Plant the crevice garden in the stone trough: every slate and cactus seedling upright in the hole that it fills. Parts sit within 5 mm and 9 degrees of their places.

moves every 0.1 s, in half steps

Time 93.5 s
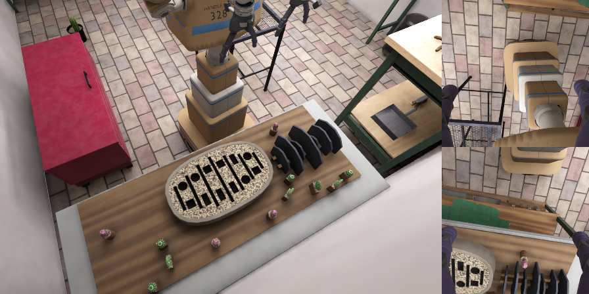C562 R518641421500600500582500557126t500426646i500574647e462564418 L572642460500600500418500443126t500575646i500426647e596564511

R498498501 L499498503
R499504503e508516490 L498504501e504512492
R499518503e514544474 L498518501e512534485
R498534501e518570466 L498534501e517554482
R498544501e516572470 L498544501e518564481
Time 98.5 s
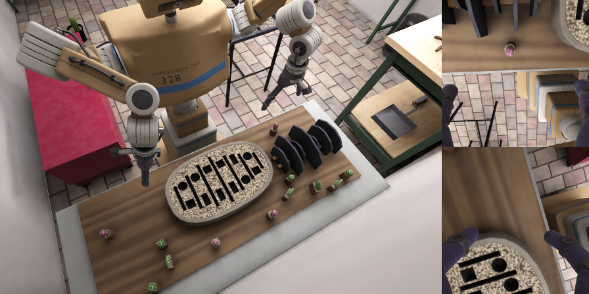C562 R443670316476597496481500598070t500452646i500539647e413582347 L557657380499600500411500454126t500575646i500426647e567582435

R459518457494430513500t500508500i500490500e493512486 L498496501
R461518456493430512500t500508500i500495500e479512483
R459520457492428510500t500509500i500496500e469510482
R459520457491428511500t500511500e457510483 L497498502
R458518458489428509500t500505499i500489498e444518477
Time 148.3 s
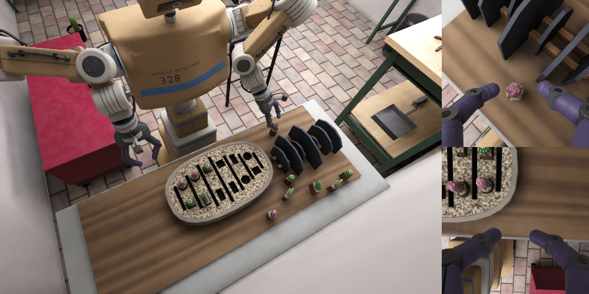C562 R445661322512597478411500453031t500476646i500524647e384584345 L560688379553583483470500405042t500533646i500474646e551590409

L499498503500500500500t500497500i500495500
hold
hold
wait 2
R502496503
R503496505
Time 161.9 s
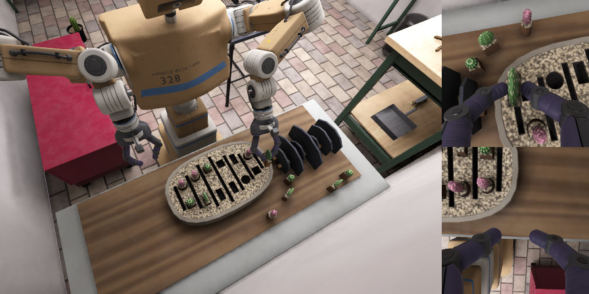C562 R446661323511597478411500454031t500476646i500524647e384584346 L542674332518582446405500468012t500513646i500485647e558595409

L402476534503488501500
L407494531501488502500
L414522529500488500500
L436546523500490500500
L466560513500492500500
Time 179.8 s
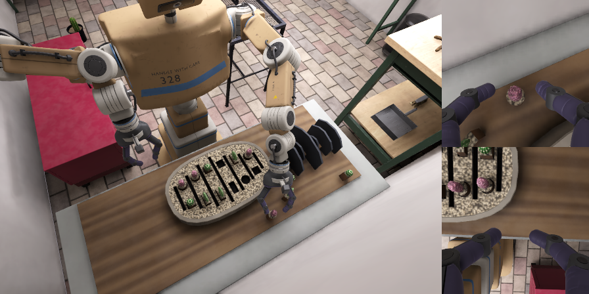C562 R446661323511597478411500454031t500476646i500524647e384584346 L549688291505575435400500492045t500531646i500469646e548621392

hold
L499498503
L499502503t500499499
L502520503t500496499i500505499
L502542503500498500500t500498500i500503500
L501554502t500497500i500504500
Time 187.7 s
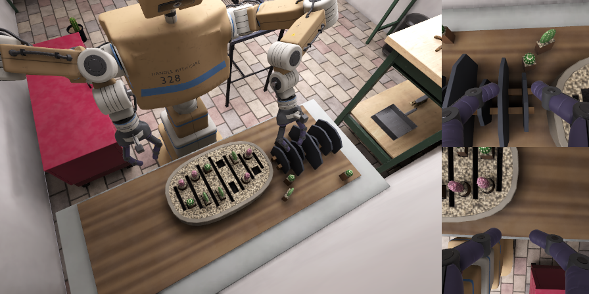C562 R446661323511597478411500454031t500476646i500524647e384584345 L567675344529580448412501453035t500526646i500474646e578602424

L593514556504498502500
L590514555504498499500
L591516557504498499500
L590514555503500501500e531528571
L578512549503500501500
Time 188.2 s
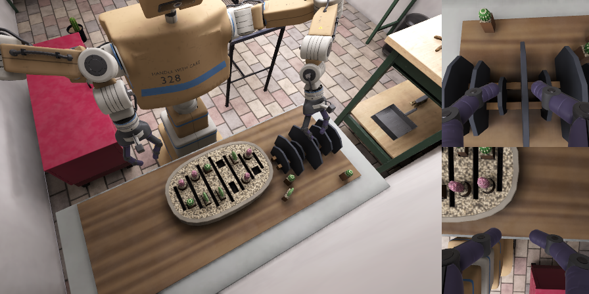C562 R446661323511597478411500454031t500476646i500524647e384584345 L595680360528582451412502453035t500526646i500474646e591610445

L568508541
L550506532
L534504523502498499500
L515500512
hold
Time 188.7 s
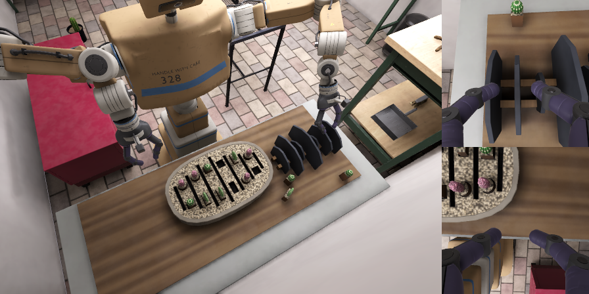C562 R446661323511597478411500454031t500476646i500524647e384584346 L608682368528583452412502452035t500526646i500474646e594615454

hold
hold
hold
L496496501
L494496499
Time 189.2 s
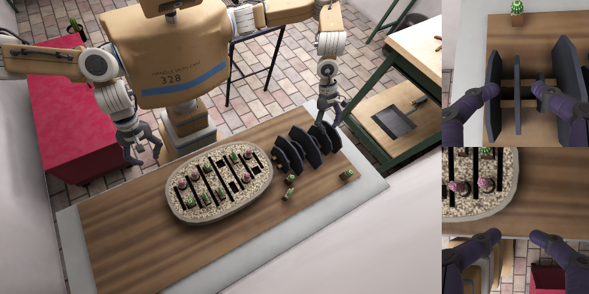C562 R446661323511597478411500454031t500476646i500524647e384584346 L607682368529583452412503452035t500526646i500474646e594615454

hold
hold
hold
L498518504t500495500i500505500
L498540504
L499544503t500495500i500505500
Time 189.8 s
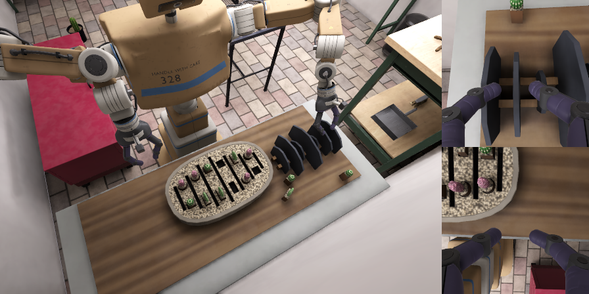C562 R446661323511597478411500454031t500476646i500524647e384584346 L607685368529583452412503452031t500523646i500476646e594617453

L498536501t500499500i500502500
L497518502t500496499i500505499
Lt500496499i500504499
Lt500496499
Lt500497500i500502500
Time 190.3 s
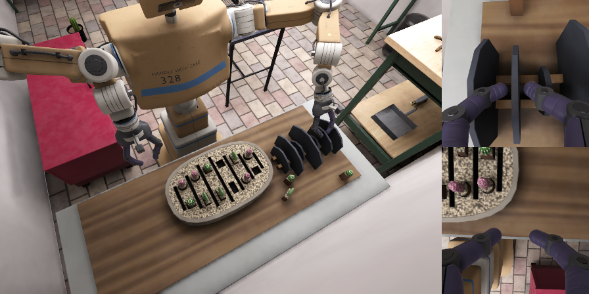C562 R446661323511597478411500454031t500476646i500524647e384584346 L607692368529583452412503452016t500517645i500484645e595619453

Lt500497501i500502502
Lt500497501
Lt500496501i500503501
Lt500495500i500506500
Lt500494500i500506500
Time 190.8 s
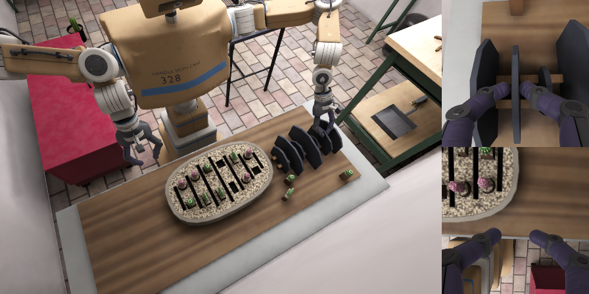C562 R446661323511597478411500454031t500476646i500524647e384584346 L607692368529583452412503452009t500513646i500487647e595619453

Lt500494500i500506500
Lt500495497i500508496
L498498501t500487493i500521489
Lt500479487i500532480
Lt500477487i500533479
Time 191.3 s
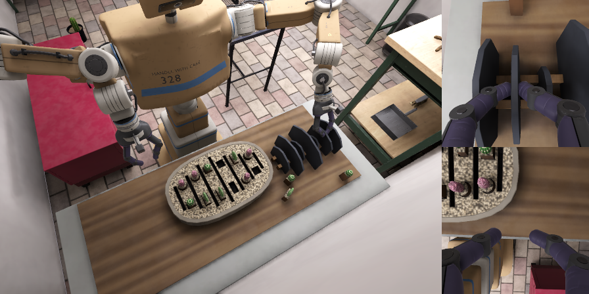C562 R446661323511597478411500454031t500476646i500524647e384584346 L607692368529583452412503452002t500509646i500491647e595619453

L498492501
L498476501
L497454499
L496430501
L496414501e488460501
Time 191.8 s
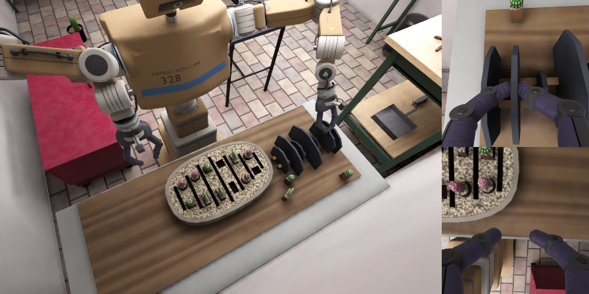C562 R446661323511597478411500454031t500476646i500524647e384584346 L607684368529583452412502452002t500509645i500491646e594616454

L497408502e486456500
L497408502e484458498
L498420501
L497432499
L497450502
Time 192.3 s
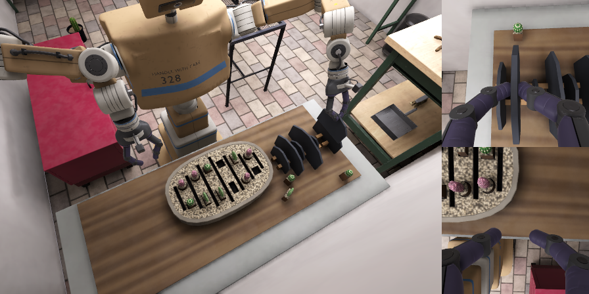C562 R446661323511597478411500454031t500476646i500524647e384584346 L607663368528583452412502452002t500509645i500491646e590606454

L497466502
L498480501
hold
hold
hold
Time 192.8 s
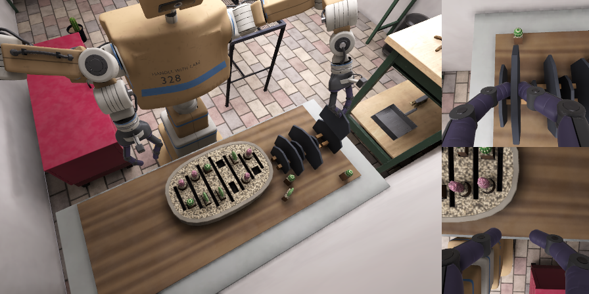C562 R446661323511597478411500454031t500476646i500524647e384584346 L607659368529583452412503452002t500509645i500491646e590604454

hold
hold
B497494494
B491484485
B484473475
B478463466
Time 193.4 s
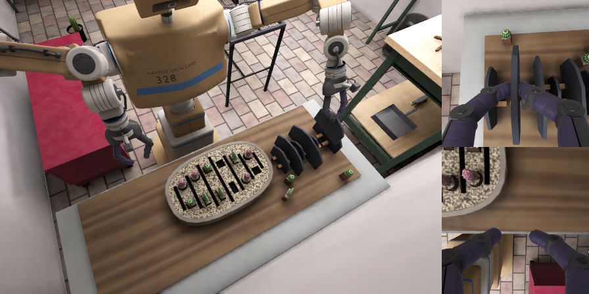C562 R435661324510597478410499457031t500476646i500524647e373584349 L598659362526583451410502456002t500509645i500491646e583604449

B473456460
B472454457
B471452455
B473455459
B476460464
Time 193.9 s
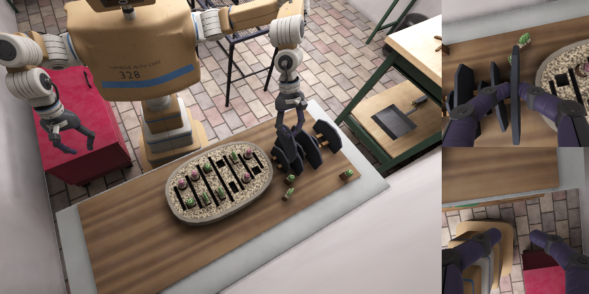C562 R393661331507597476404500471031t500476646i500524647e333584366 L560659345519583448405503469002t500509645i500491646e556604432

B482470472
B487479480
B494490491
hold
hold
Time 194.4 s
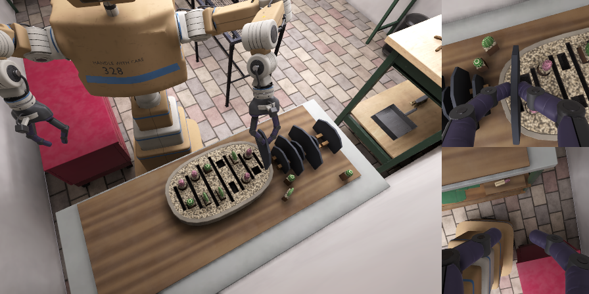C562 R372661337505597476402500478031t500476646i500524647e319584375 L539659339515583446403503476002t500509645i500491646e544604427

hold
hold
L471486493500498500500
L447480478500496500500
L426474465500496500500e449454450
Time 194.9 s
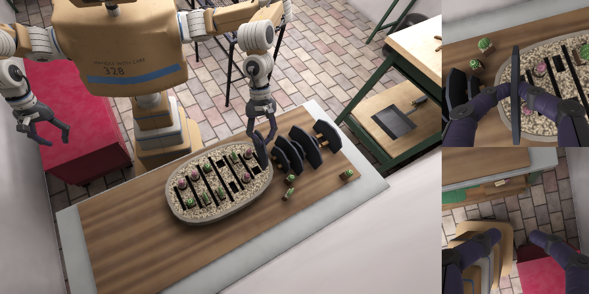C562 R372660337505597476402500478031t500476646i500524647e318584375 L534657337516583447403503475002t500509645i500491646e541602423

L414470461499494498500e436448444
L408466460499492498500e427454438
L406468460500492500500e414454440
L408470460500490500500e410460445
L408466460499490498500e404472444
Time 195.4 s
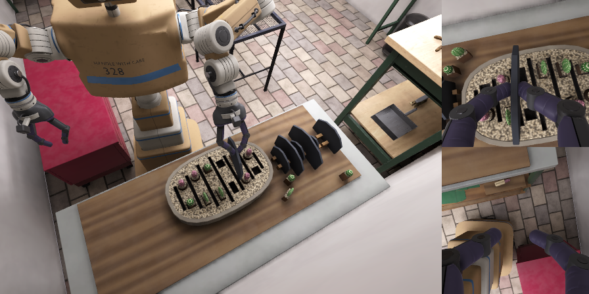C562 R372661337505597476402500478031t500476646i500524647e318584375 L511650325521583448406503467002t500509645i500491646e521589409

L407468459499492498500e396476449
L410470459500492500500e388482455
L410476459498490501500e386494456
L410490459497490499500
L424524466499492498500
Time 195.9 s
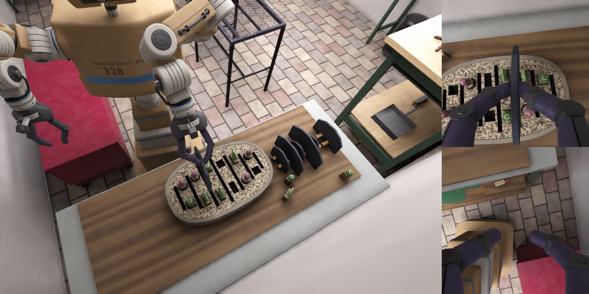C562 R372661337505597476402500478031t500476646i500524647e318584375 L486644313526583451409504459001t500509645i500491646e492586397

L444558475499492498500
L469584487500492500500
L492592498498492501500
L501586504497494499500
L501570504499496498500
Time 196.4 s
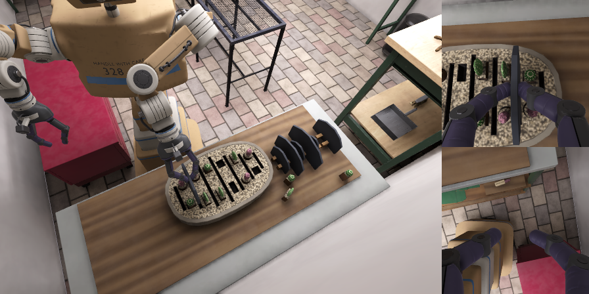C562 R372661337505597476402500478031t500476646i500524647e318584375 L478666309530583452412504452001t500509645i500491646e485597388

L501552504500498500500
L501534504
L502514503
hold
L502496503
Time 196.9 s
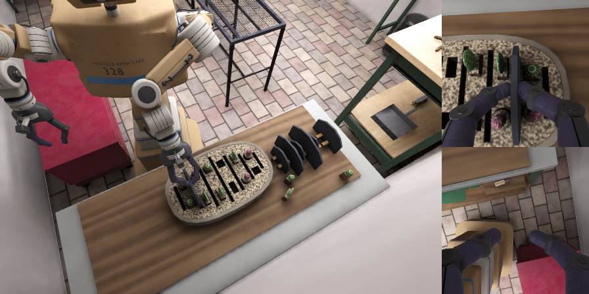C562 R372661337505597476402500478031t500476646i500524647e318584375 L478675309531583453413505452001t500509645i500491646e486601385

hold
hold
hold
L503496505500498500500
L505496504
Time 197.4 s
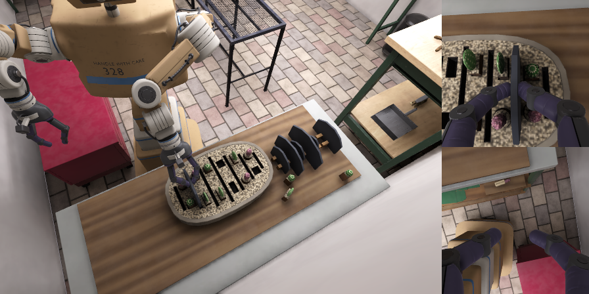C562 R372661337505597476402500478031t500476646i500524647e318584375 L478675309531583453413505451001t500509645i500491646e486601385

L503496505
hold
hold
hold
L503498501500502500500
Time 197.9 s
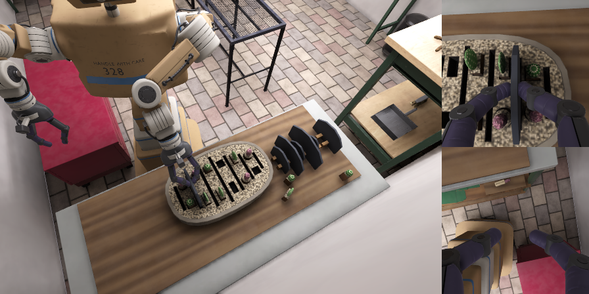C562 R372661337505597476402500478031t500476646i500524647e318584375 L478675310531583453413505451001t500509645i500491646e486601385

L503502501
L502508503
L502512503
L502520503
L501526504
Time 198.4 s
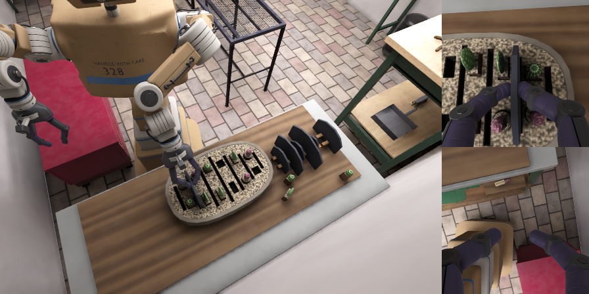C562 R372661337505597476402500478031t500476646i500524647e318584375 L479678309531583453413505452001t500509645i500491646e487603384

L499524503
L499520503
L501510504
Li500534478
L502496503
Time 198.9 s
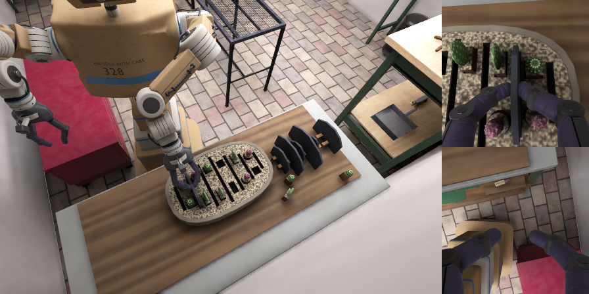C562 R372661337505597476402500478031t500476646i500524647e318584375 L478683309531583453413505452001t500509646i500491646e487605383

L502496503
L502498503t500483492i500526485
L502496503t500494498i500510496
Lt500501500i500499500
Lt500503500i500497500
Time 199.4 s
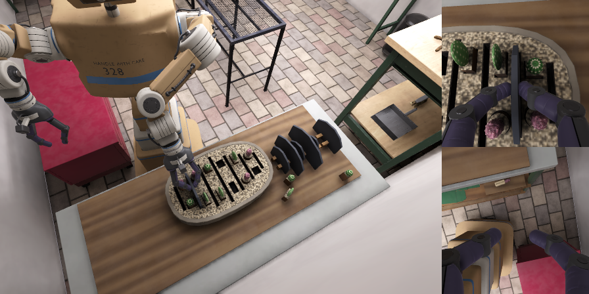C562 R372661337505597476402500478031t500476646i500524647e318584375 L479683309531583453413505452004t500510646i500489647e487606383

Lt500505499i500495499
Lt500507499i500494499
Lt500505500i500495500
hold
L502492503i500499500
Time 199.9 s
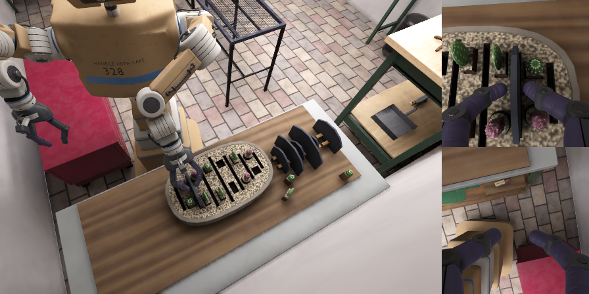C562 R372661337505597476402500478031t500476646i500524647e318584375 L479683309531583453413505452018t500517646i500483646e487605383

L502470503
L509446506
L535440520
L564444531
L586468539
